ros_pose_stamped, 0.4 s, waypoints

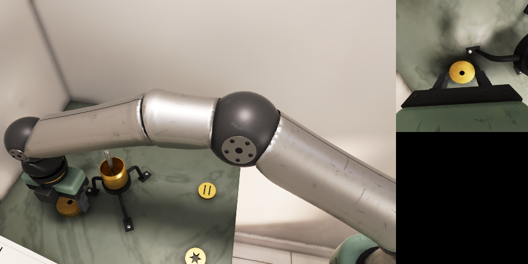R 730 -64 875, 0 0 -100, -100 7 0, 58. Camera 405 208 1492, 9 -65 -75, -99 -17 2
pose: {position: {x: 0.7296, y: -0.0638, z: 0.8750}, orientation: {x: 0.682, y: -0.732, z: -0.002, w: 0.001}}
gripper: {position: 0.0579}

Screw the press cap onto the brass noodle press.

pose: {position: {x: 0.7283, y: -0.0646, z: 0.9082}, orientation: {x: 0.716, y: -0.698, z: -0.002, w: 0.002}}
gripper: {position: 0.0475}
